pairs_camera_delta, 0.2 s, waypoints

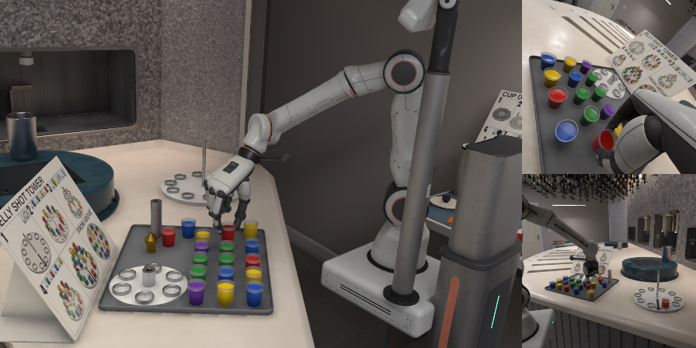R -91 145 1534, -6 94 33, -75 18 -64, 19, tips 22 38 177, 21 94 178, 10 63 96, -14 57 86, -30 57 78. Camera 719, 6 -94 -33

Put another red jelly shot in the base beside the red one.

position x=+9 y=-38 z=+16 rotation rx=-0.1 ry=+2.0 rz=+0.6 grip=-15 thumb thumb_x=+1 thumb_y=+12 thumb_z=-2 index index_x=+2 index_y=-11 index_z=-3 middle middle_x=+0 middle_y=+0 middle_z=-4 ring ring_x=+0 ring_y=+1 ring_z=-4 little little_x=+0 little_y=+1 little_z=-3
